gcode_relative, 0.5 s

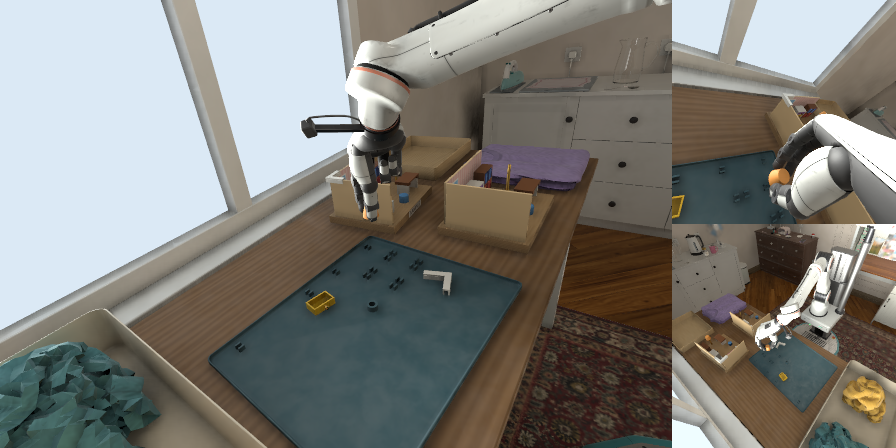R 721 6 167, -1 0 -100, 68 -74 -1, 20, tips 21 46 176, 33 86 178, 9 87 178, -14 61 80, -31 59 72. Base. Camera 337 532 486, 60 -65 -47, -78 -61 -14

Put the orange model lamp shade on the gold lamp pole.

G91 G1 X-31.8 Y-106.3 Z25.1 A0.1 B-0.2 C-2.7 S5.1
M100 (thumb) -0.9 -0.6 0.3
